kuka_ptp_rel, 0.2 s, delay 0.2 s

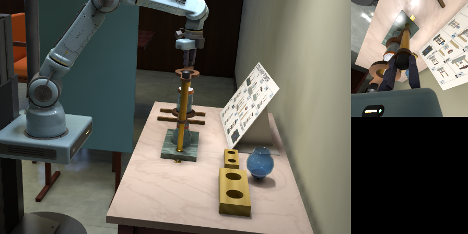R joints -14 27 -1 74 -28 95 20, 589 124 317, 0 0 -100, 58 82 0, 26. Torso joints 417. Camera 671 -1547 702, -7 94 -35, 99 10 7

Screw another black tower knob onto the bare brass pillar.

PTP_REL {A1 -2.76, A2 0.28, A3 -5.25, A4 -0.03, A5 2.41, A6 0.11, A7 21.24}
GRIP(15.5)
